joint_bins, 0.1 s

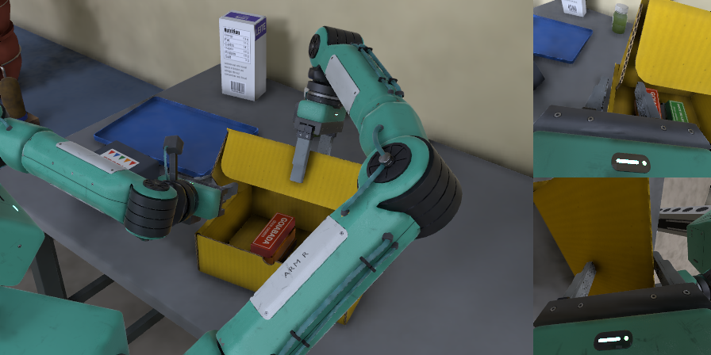R joints -42 144 47 77 144 -109 -47, 559 -308 205, -42 10 -90, -88 21 43, 87. L joints 105 3 -87 112 -143 96 96, 543 -150 158, 91 -20 -37, -21 -98 2, 43. Torso joints 571. Base. Camera -353 -478 838, 79 21 -57, 26 -97 0

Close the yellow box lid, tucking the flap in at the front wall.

128 128 128 128 128 128 128 200 132 136 130 140 134 126 119 99 127 128 128 128
